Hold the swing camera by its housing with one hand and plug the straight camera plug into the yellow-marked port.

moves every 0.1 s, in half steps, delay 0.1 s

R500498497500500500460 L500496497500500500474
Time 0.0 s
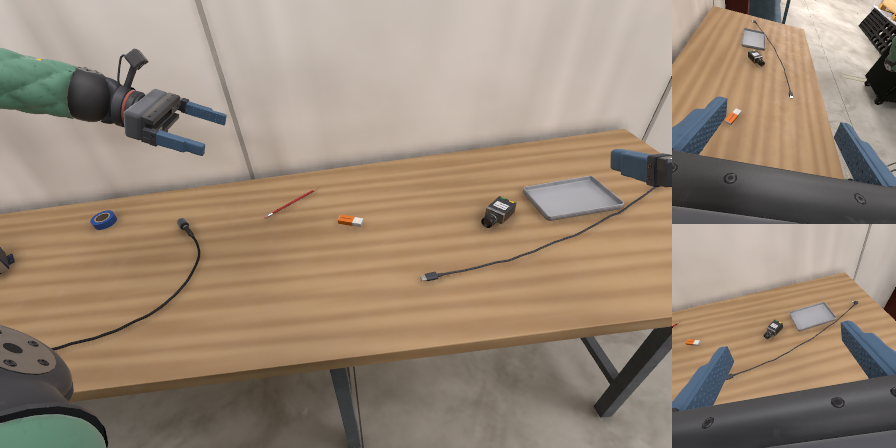C541 R579552334514542590599487490110e623623220 L436568403591540493494496400110e311484326

R498512504498500494460 L494500499503496498500
R493532515497498485460 L487504502509490496500
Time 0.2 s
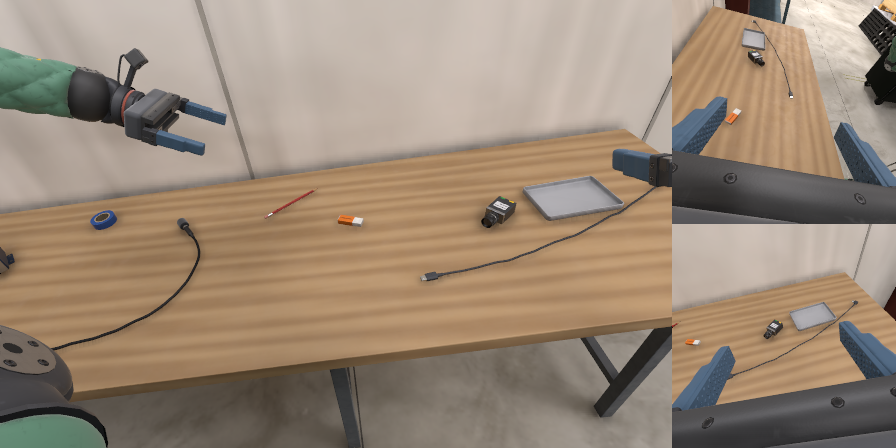C541 R579552334514542590599487490096e623623220 L436568403592540493494496400107e311484326

R489556525497496475471 L483510507513480493500
R486574535497494468500 L486518515514472492500
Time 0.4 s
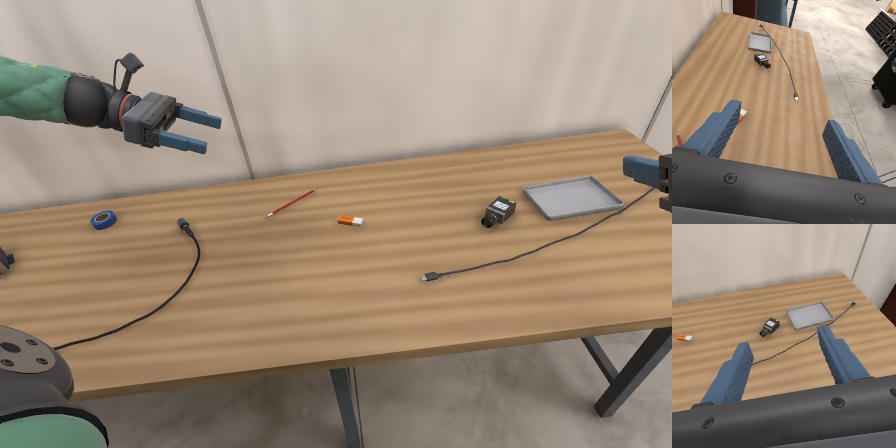C541 R578557337516542589598480492057e622624220 L434569404592538499499500400084e308486325

R485584541498492467500 L504530522511470492500
R484588546500490466500 L526540533507466490500
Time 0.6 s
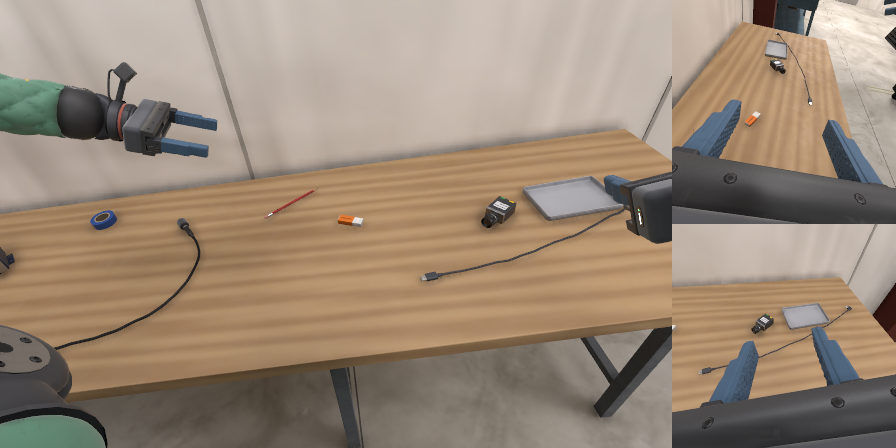C541 R577566341519541589595468494056e621627218 L433572406593535511510504401084e303492322

R486584545501488467500 L545546534500468490500e453630571
R485574541503486473500 L554542530496474491500e471626583
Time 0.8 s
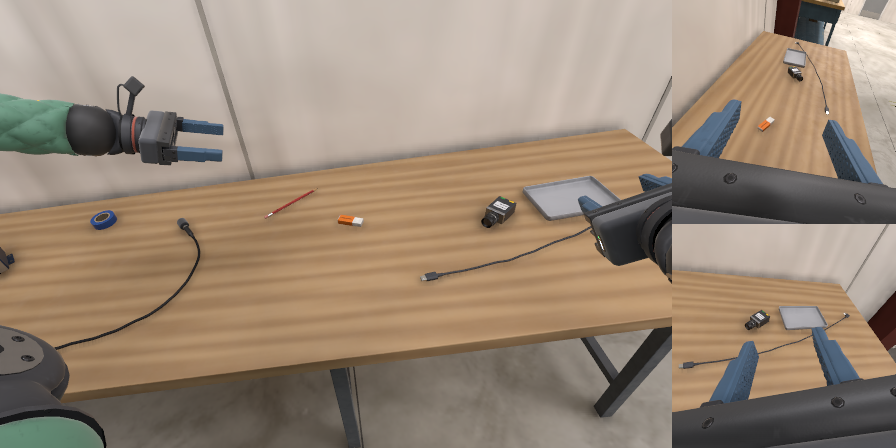C541 R575575346521539590590456498056e619631216 L437577410592531523522505403084e296504326

R486570532504482478500 L560540525494478492500e477640588
R486566528504478482500 L565538522494482495500
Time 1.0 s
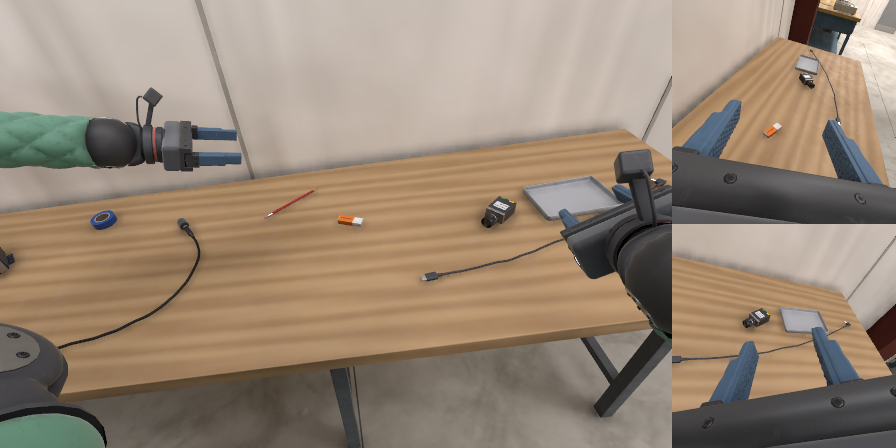C541 R573584351519536591585448503056e617635214 L443582414591528530531502405084e293517334

R486558528502476486500 L566536519492484496500e504652594
R484556526502472489500 L573538519491484494500e523638600
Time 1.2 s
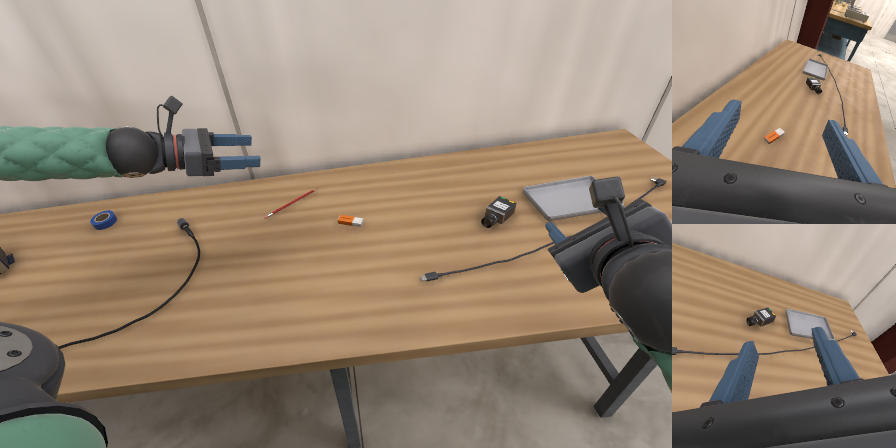C541 R572590354514534593581443509056e616638211 L449586416590528535536499407084e291533342

R483554525500468493500 L582538522491484494500e543620607
R487550519498464497500 L588540520489486495500e559604608
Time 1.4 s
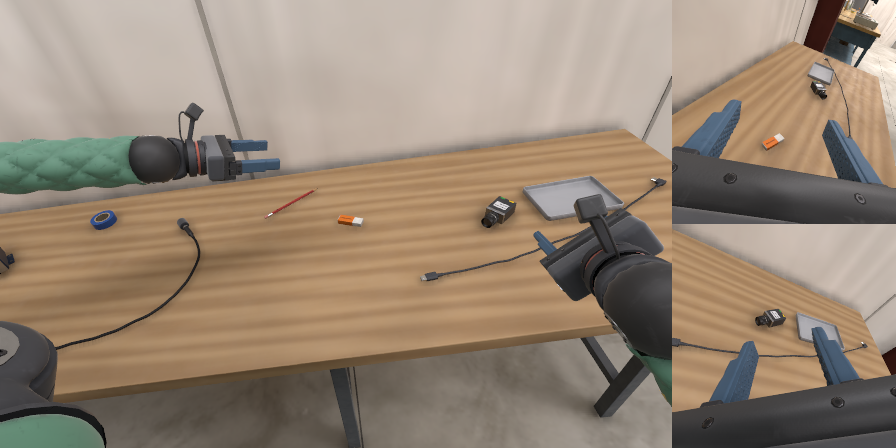C541 R569598358503534594577439520056e616639206 L460592420588527540543494410084e295553357

R487542517494462499500 L592540517489486495500
R488534511492464503500 L591538516489486495500
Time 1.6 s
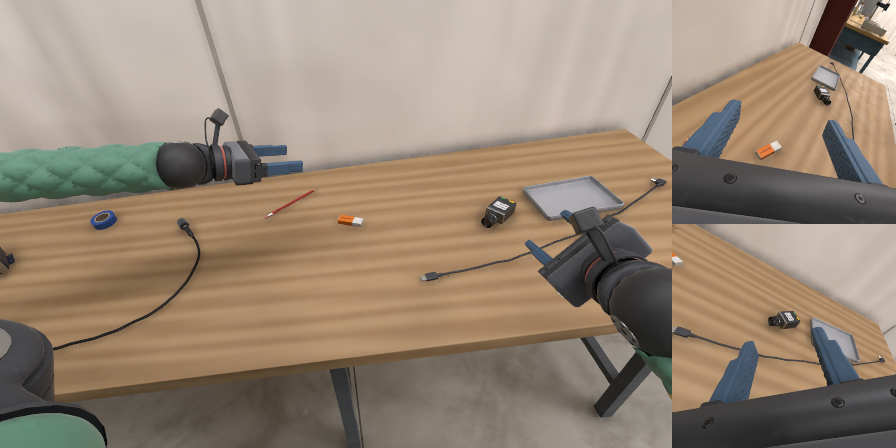C541 R569602360493535593574439528056e616637204 L467595421587527542546490412084e298559363

R487528507491464504500 L591536516490488497500
R490524503489462505500 L594538514490490497500
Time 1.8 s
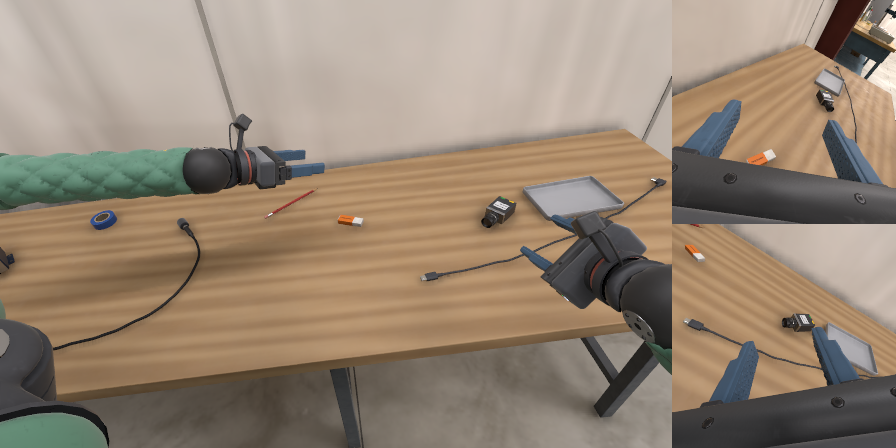C541 R567606361481538591570441539056e618634203 L477599424585528545550486414084e305566373

R492518499486464505500 L594536511492490499500
R492514499486466505500 L596534510492490499500
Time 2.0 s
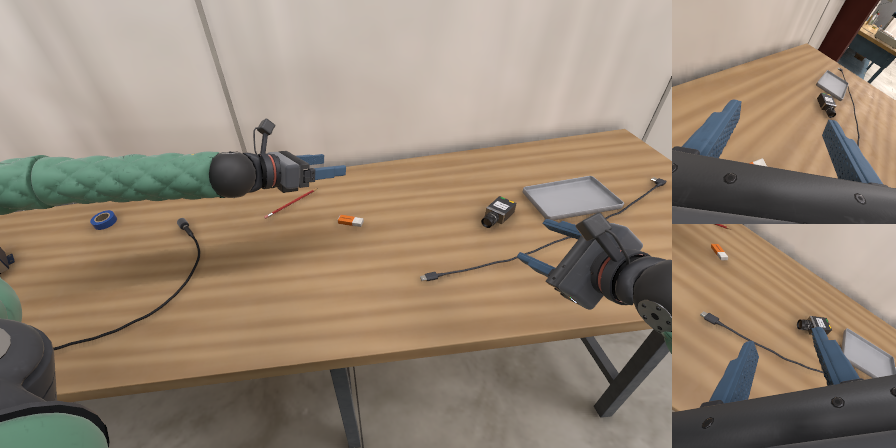C541 R566609362468541585565444551056e621629202 L487604425583529547553483417084e314573383

R492512496485466506500 L593532509494490499500
R494512495485466506500 L594532506494492502500
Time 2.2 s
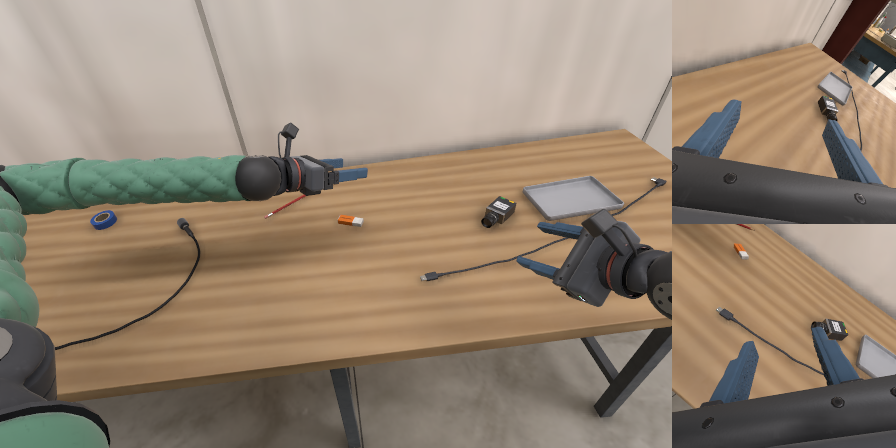C541 R565611362458545579559448561056e622626203 L498608427582530549556480419084e325580391

R493510493484466505500e504490539 L596532502494492502500
R493510493484466505500e502492543 L594530501495492504500
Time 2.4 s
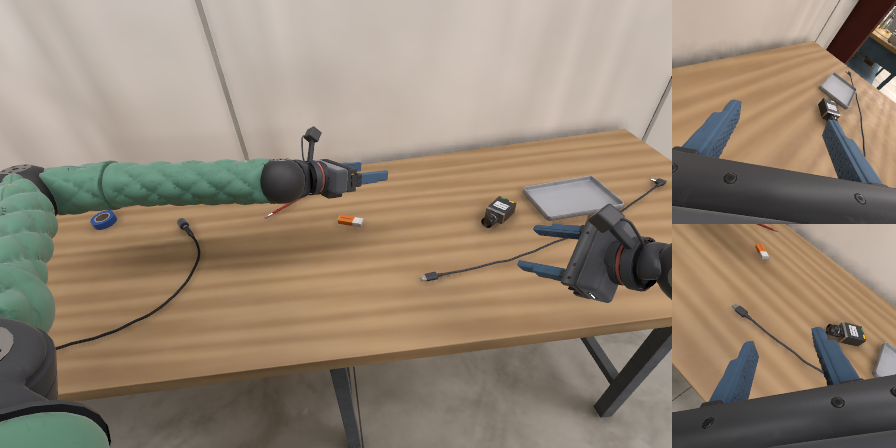C541 R565613362447548570552453571056e623625206 L508612428580532550558479421084e335587398

R496506491482466506500e500496547 L595528498496494505500
R496506491481468504500 L596526497497494507500e616538544
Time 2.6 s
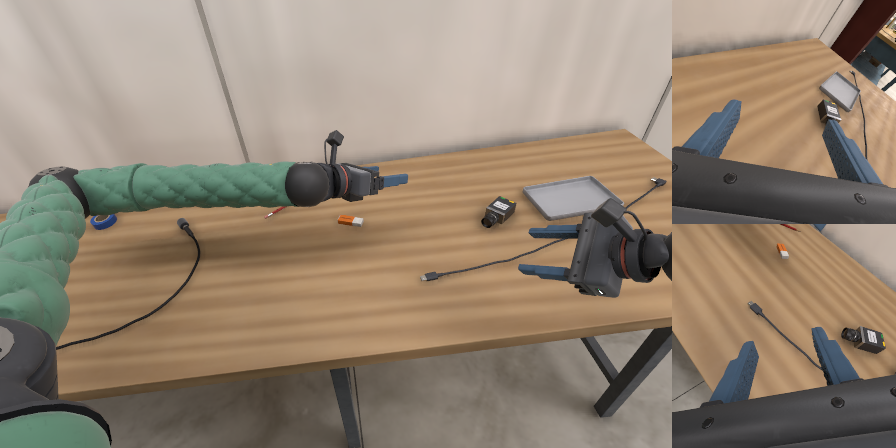C541 R564614361438551560543459580056e623623210 L518616428578534552560478423084e346592403

R496506491480468502500 L595526495497494507500
R496504488480468502500 L599526493499494508500
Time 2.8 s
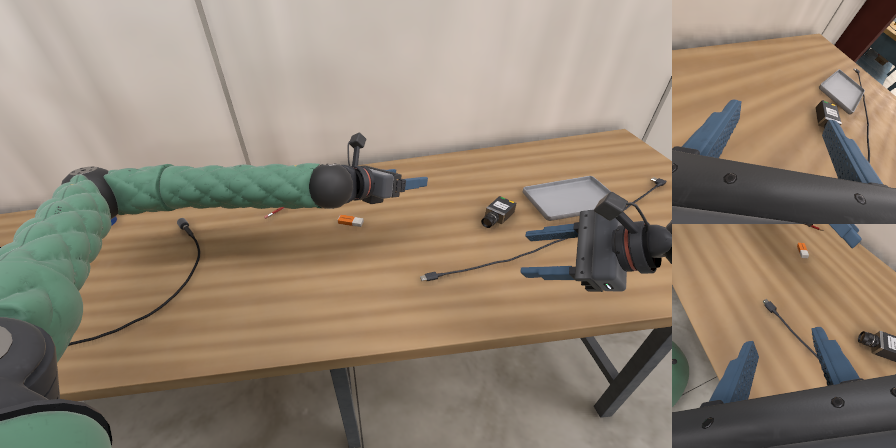C541 R564615361431554548534465588056e623623214 L529619428576536553562479425084e358596407

R498506487480468502500 L597526491500496510500
R499504488481470501500 L598524488499496513500
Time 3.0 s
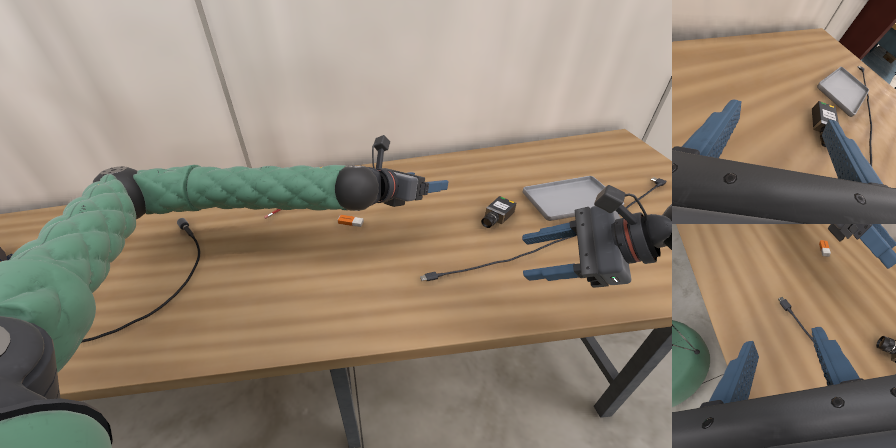C541 R564616359425557535523473593056e623622220 L539622428574539555565480426084e370600411

R499502488481470501500 L595522485501496514500
R501502487478470501500 L596520482503498518500
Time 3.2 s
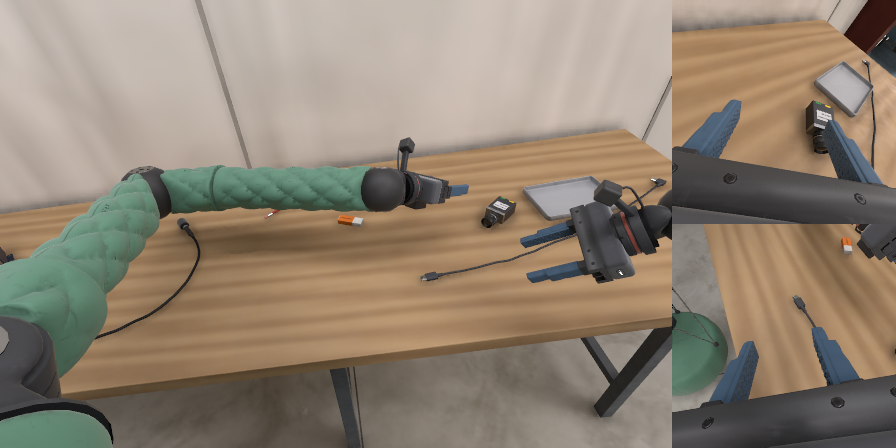C541 R564617359422558523513479597056e623620225 L550625427571543555566483427084e383602413

R501502487478468501500 L596520480504498519500
R501500487480470500500 L589516480504498519500
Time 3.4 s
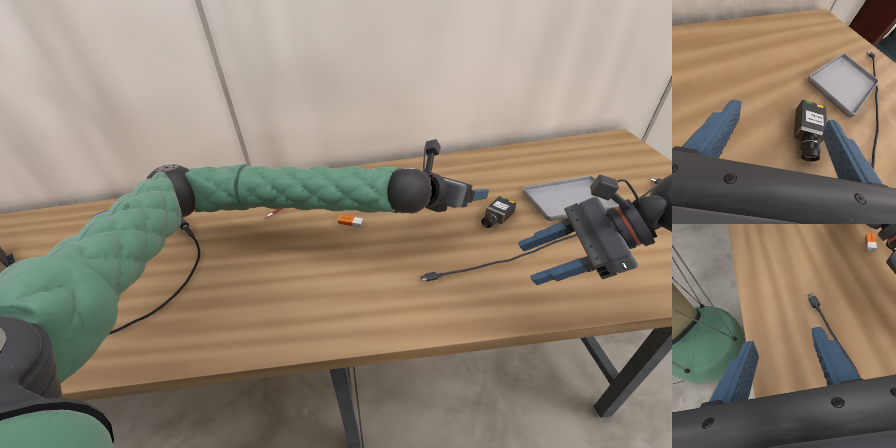C541 R564618357420559509501487599056e623619230 L560628425568547556568489427084e395604415

R502500489483476500500 L575512480503498518500
R501498492487482499500 L556506482503500515500
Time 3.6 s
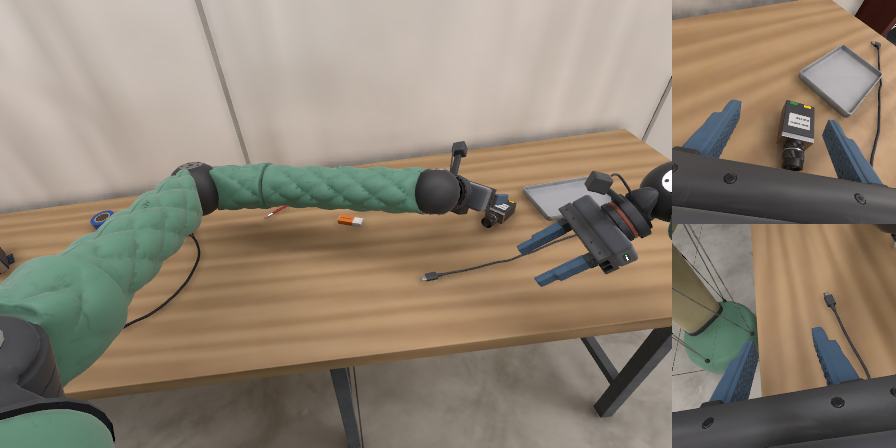C541 R564618356419559496491494599056e622617236 L570630423564551557569495428084e408604415

R498500494492488499500 L535502487503500510500
R496498495496492498500 L517500493
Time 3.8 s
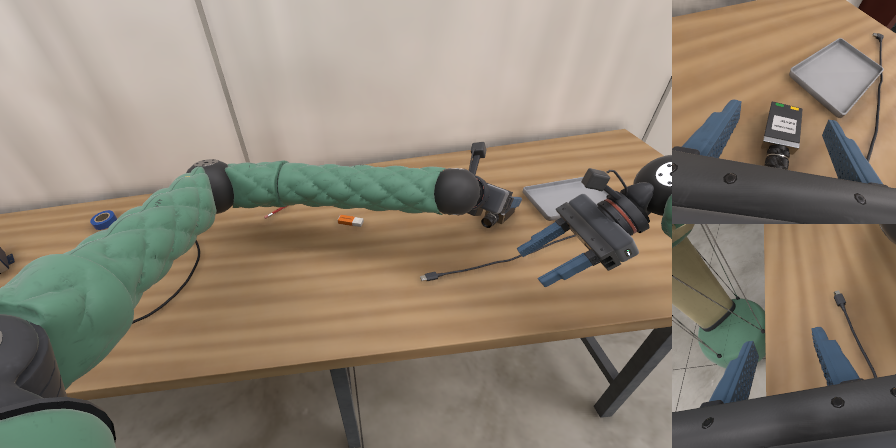C541 R564618356420558489485499599056e621616239 L575631421561553558569499428084e417603415

L505498496
L500498497500500500500
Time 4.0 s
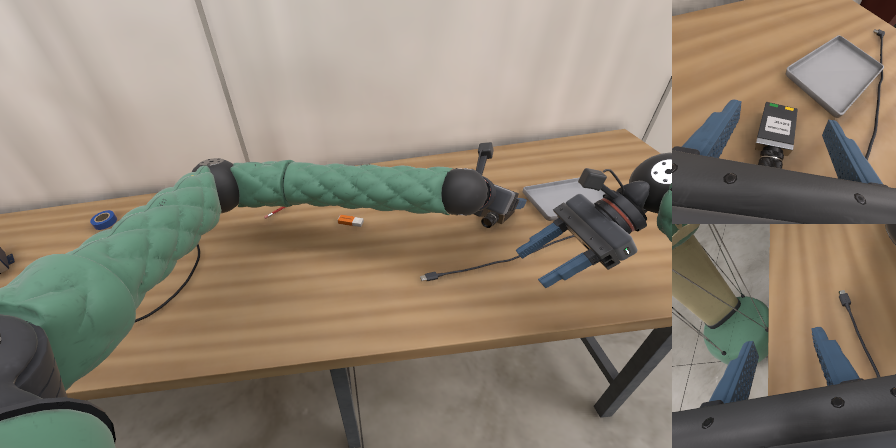C541 R564618355420559486483500598056e621616241 L577631421561554558569500428084e420603415

hold
hold
hold
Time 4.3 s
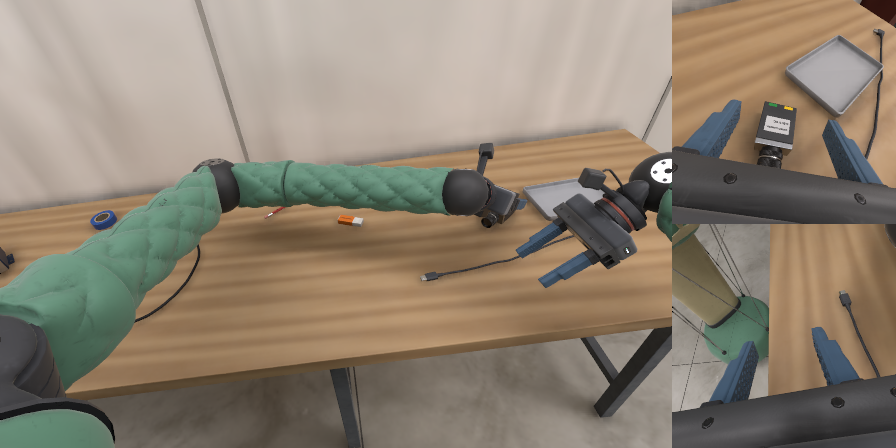C541 R564618355420559486483500598056e621616241 L577632421561554558569500428084e420603415

hold
R496494498 L497494500
L496492498
hold
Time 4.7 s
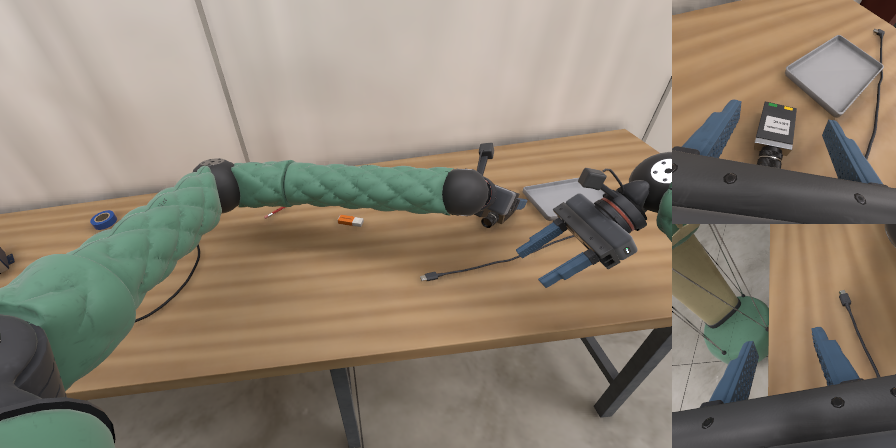C541 R564618355420559486483500598056e621616241 L577631421561554558569500428084e420603415

hold
hold
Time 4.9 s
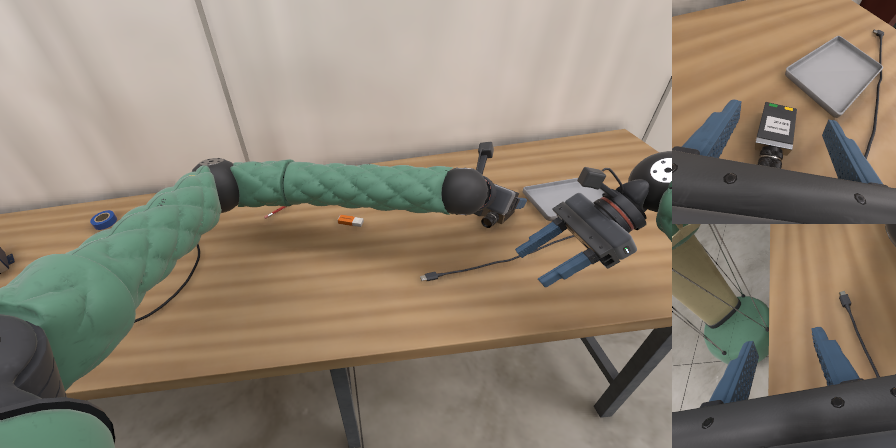C541 R564618355420559486483500598056e621616241 L576631421561554558569500428084e420603415

L506530508500502500500
L513558518500504500484
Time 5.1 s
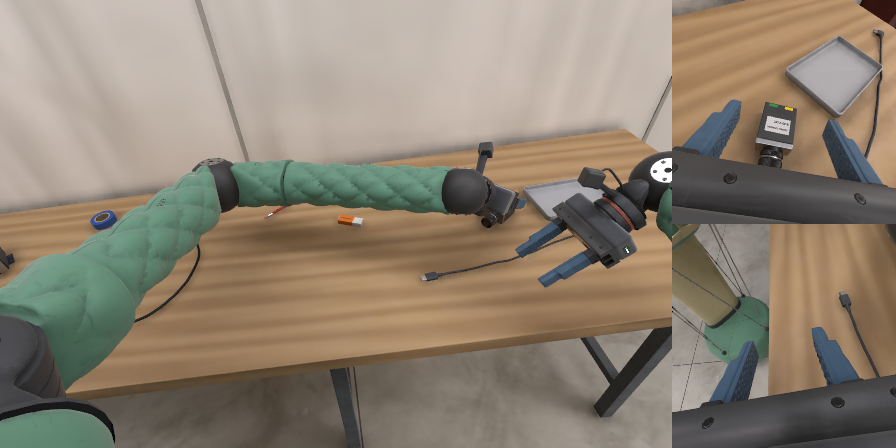C541 R564618355420559486483500598056e621616241 L577631421561554558569500428084e420603415

L513558515
L510538510
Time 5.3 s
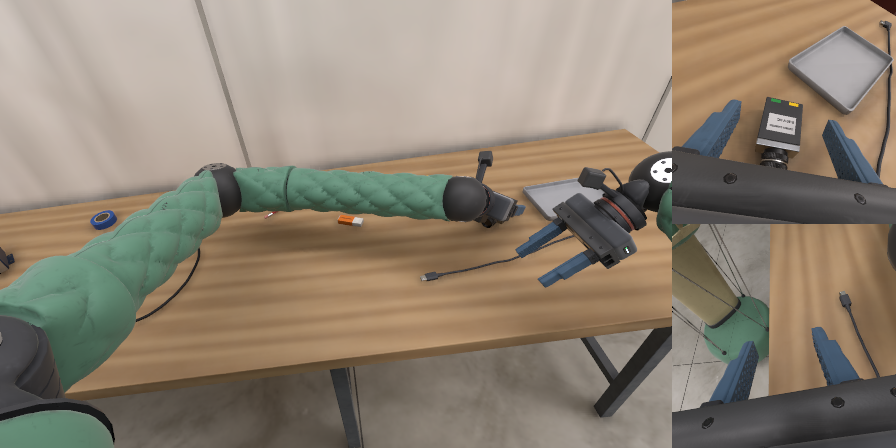C541 R564618355420559486483500598056e621616241 L579640424561554557568500427068e421606414

L505520504
L502508503
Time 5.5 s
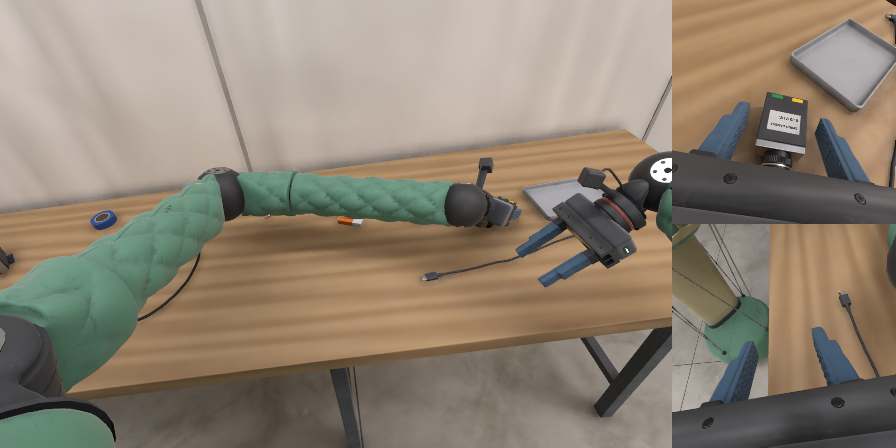C541 R564618356420559486483500598056e621616241 L580643424562554557568500427068e421607413

L500502500
hold
